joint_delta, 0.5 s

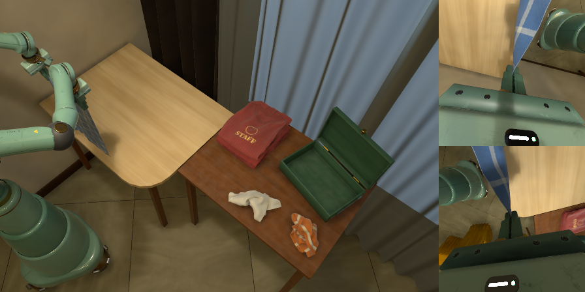R joints 60 23 -75 85 90 -105 2, 478 -102 457, 11 0 -99, 99 0 11, 2. L joints 59 30 -73 89 91 -103 -3, 477 152 456, 10 0 -99, -99 0 -10, 2. Torso joints 719. Base. Camera 135 -1121 1615, 41 34 -84, 66 -75 2

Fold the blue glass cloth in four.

R500500500500501499500499 L500500500500501499500498 B500500500
